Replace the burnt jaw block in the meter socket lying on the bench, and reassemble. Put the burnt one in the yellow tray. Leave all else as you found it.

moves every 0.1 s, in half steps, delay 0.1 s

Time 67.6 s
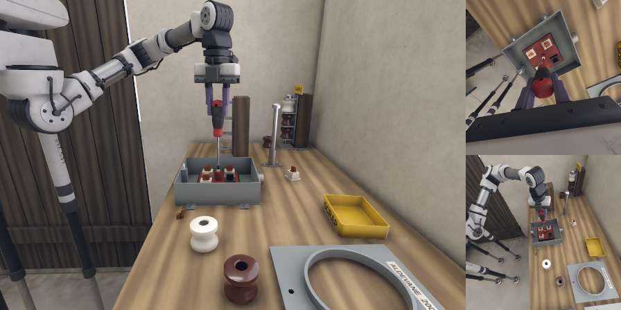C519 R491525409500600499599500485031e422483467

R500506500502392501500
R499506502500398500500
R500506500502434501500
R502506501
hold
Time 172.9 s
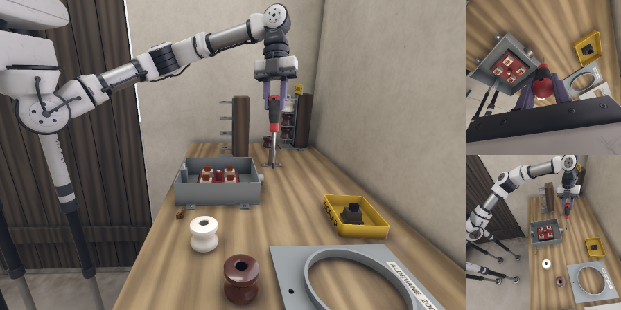C519 R532523413500596473595491469031e445488450

R558544503489442516500
R530528503493468508500
R510510501
R500500500500498500500
hold
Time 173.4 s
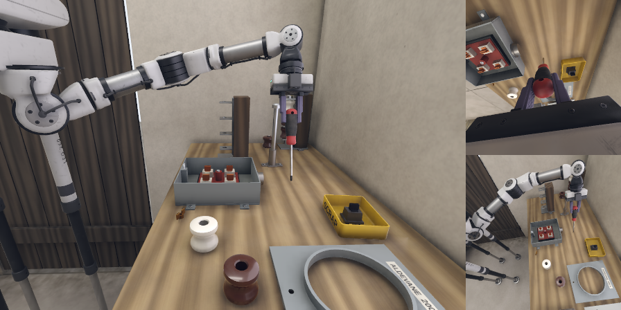C519 R542530413501594466600500504031e454495443

R500500500
B501500500
B510500500
B525500500
B540500501
B548500501
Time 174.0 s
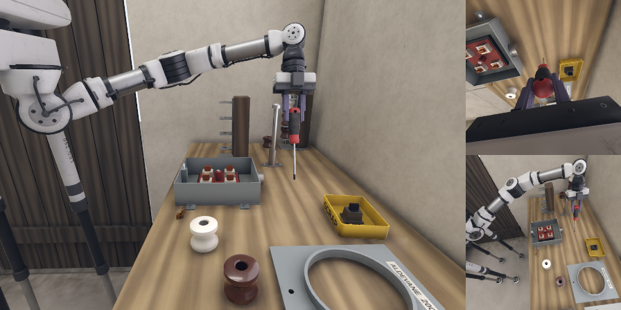C519 R546529413502594466600499504031e458494443

B549500501
B543500501
B529500500
B512500500
hold
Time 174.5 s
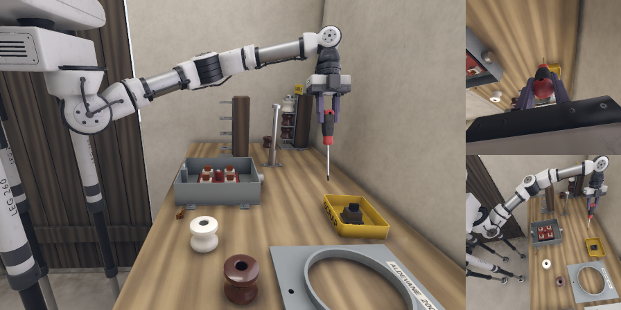C519 R570531415501594466600501504031e481495444

hold
hold
hold
hold
hold
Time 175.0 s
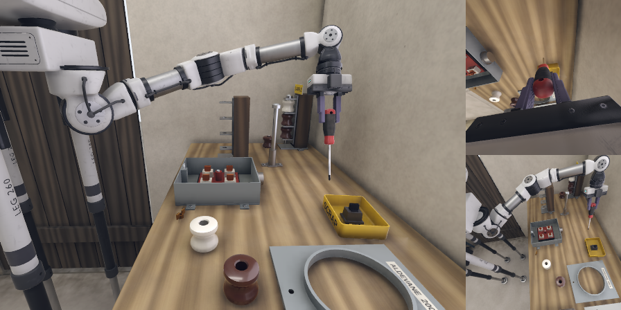C519 R570531415501594466600500504031e481495444

hold
hold
R505512526
R508526550
R508538548
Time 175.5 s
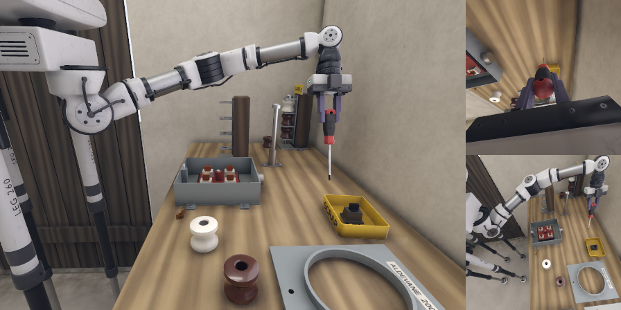C519 R570531417501594466600500504031e481495444

R505542531
R501538523508502500500
R501534525518502501500
R500528529527500500500
R500524535534500500500
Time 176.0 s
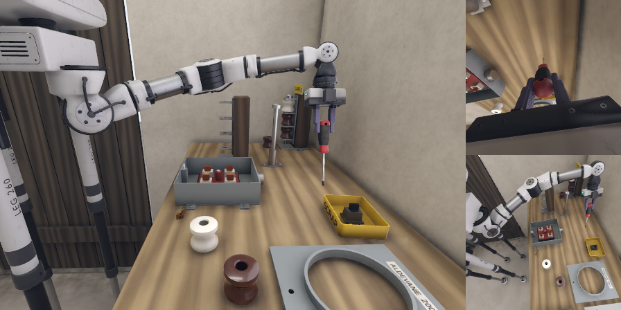C519 R571541426501596472600500503032e482499446

R503528539537500501500
R506530535539500503500
R507530533539500501500
R506524535539500501500
R506526535537500501500
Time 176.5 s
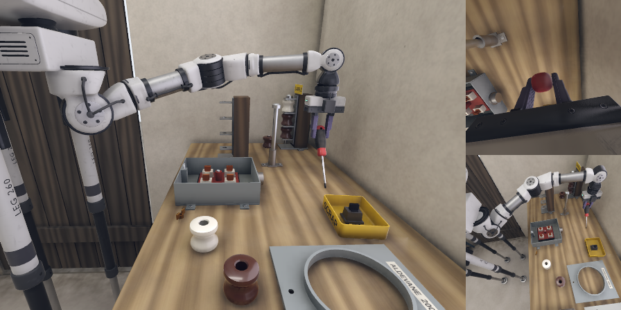C519 R572548436500600504600500503032e482496443

R508532536537500501500
R508536536537500501500
R508538536537500501500
R510544536535500500500
R511546533533500502500
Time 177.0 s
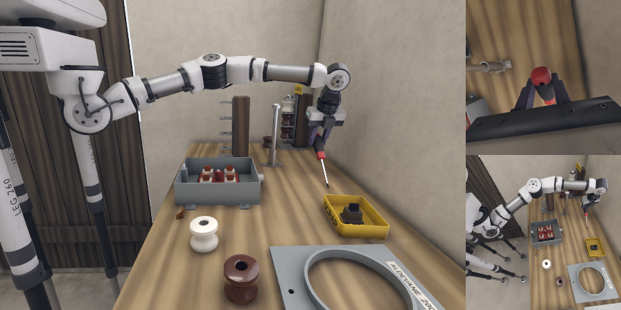C519 R574556446499593537600500503032e485497438

R510548530531500501500
R509550526527500502500
R508550523521500500500
R509548517515500500500
R508544515511500499500
